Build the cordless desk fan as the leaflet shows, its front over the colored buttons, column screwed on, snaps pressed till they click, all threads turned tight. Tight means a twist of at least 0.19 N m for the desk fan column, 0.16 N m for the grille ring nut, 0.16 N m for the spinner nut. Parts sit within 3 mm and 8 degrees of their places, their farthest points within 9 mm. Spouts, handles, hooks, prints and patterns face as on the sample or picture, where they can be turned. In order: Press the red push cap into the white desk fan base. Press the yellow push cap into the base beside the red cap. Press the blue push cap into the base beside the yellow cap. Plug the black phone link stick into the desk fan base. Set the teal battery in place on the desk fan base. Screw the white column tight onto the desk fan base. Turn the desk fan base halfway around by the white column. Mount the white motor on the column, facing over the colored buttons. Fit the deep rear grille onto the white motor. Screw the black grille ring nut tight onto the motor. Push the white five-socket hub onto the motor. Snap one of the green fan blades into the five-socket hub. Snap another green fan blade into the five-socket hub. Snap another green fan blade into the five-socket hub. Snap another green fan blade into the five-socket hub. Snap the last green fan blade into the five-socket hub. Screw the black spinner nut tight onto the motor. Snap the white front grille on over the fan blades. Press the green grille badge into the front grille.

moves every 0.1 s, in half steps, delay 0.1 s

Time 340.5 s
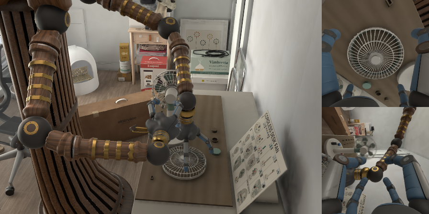C531 R503675547511502599573432494080t500450679i550500679m500550679r451500679e392655484 L525748569500600500400500502195t500628666i627500667m500372667r372500667e506625658

L499550504
L497554503e475536476
L499546502e477528477
L499530502
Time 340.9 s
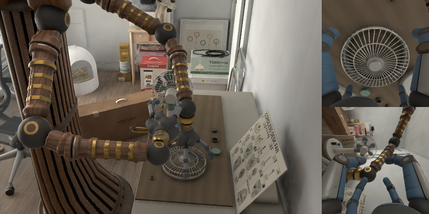C531 R503675547511502599573432494080t500450679i550500679m500550679r451500679e392655484 L525758570499600500400499502195t500628666i628500666m500372667r372500667e501632654

L497518503
L499506502
L499500502
hold
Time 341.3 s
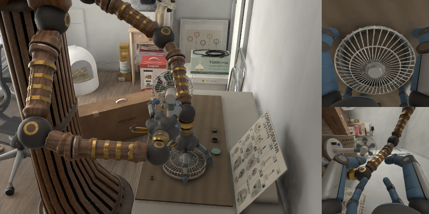C531 R503675547511502599573432494080t500450679i550500679m500550679r451500679e392656484 L526762570500600500400500502195t500628666i628500666m500372667r372500667e500634653

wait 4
L499496504
hold
hold
hold
